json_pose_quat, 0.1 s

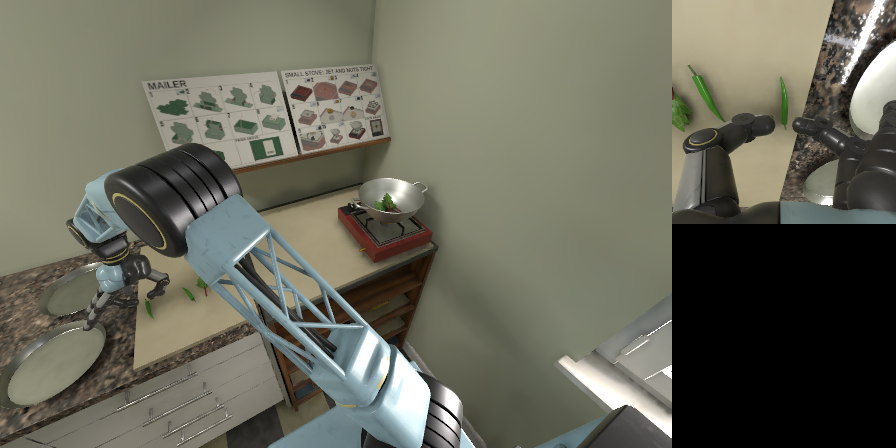R 683 484 62, -1 7 -100, -16 99 7, 21, tips 0 -23 158, 30 125 157, 0 21 160, -30 123 159. Camera 17 166 725, 70 -35 -63, -45 -89 0
{"arm": {"position": [0.683, 0.484, 0.062], "rotation": [0.004, 0.078, -0.996, -0.034], "gripper": 0.021, "thumb": [0.000, -0.023, 0.158], "index": [0.030, 0.125, 0.157], "middle": [0.000, 0.021, 0.160], "ring": [-0.030, 0.123, 0.159]}}

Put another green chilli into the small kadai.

{"arm": {"position": [0.684, 0.487, 0.060], "rotation": [-0.002, 0.081, -0.996, -0.036], "ring": [-0.030, 0.125, 0.156]}}
